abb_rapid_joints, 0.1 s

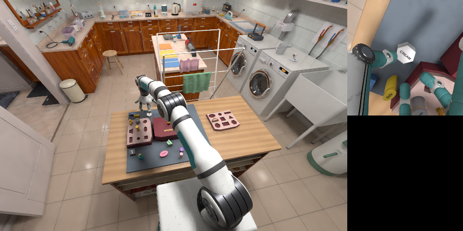R joints -18 67 45 0 68 -138, 755 233 99, 0 0 -100, -92 40 0, 48, tips 0 -32 146, 113 -37 129, 19 26 146, -19 26 147, -111 -36 131. Torso joints 756. Base. Camera 20 174 839, 64 -13 -76, -19 -98 0
MoveAbsJ [-18.4,66.6,45.2,0.1,68.0,-138.4], vmax, fine, tool0;
g_MoveTo 47.9;
Set_thumb [0.0,-32.0,146.2];
Set_index [112.8,-36.7,129.2];
Set_middle [19.0,25.8,146.4];
Set_ring [-18.8,25.6,146.7];
Set_little [-111.5,-36.1,130.5];
Set_torso [756.0];
Set_base [0.0,0.0,0.0];

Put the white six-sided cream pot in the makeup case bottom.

MoveAbsJ [-18.4,67.7,45.0,0.1,67.2,-138.8], vmax, fine, tool0;
g_MoveTo 47.8;
Set_thumb [0.0,-31.3,146.2];
Set_index [112.1,-36.6,129.6];
Set_middle [19.1,25.9,146.4];
Set_ring [-18.4,25.3,146.7];
Set_little [-112.6,-36.6,129.5];
Set_base [-0.1,0.3,0.0];
